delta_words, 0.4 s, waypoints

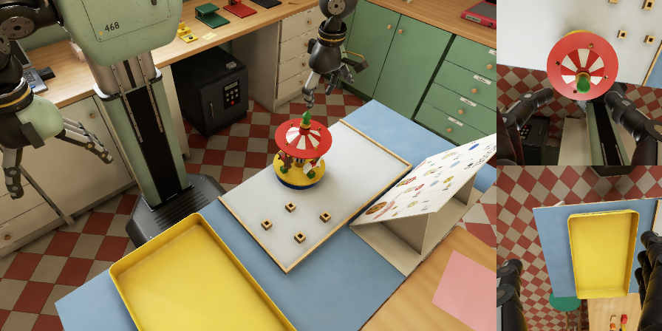R -337 415 356, 0 100 0, 78 0 62, 126, tips 0 -75 145, 23 74 147, 0 74 147, -23 74 147. L 176 488 655, 0 100 -1, -72 0 -69, 57, tips 0 38 145, 23 -100 131, 0 -37 146, -23 -102 129. Base. Camera 811, -1 76 65, 100 2 0

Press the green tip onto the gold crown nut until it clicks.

R right 0 tipaway 0t500500500i500500500m500500500r500500500 L right 28 up 36 near 13 tipaway 0 open 3t500502500i500497497m500498500r500501500 B500500500
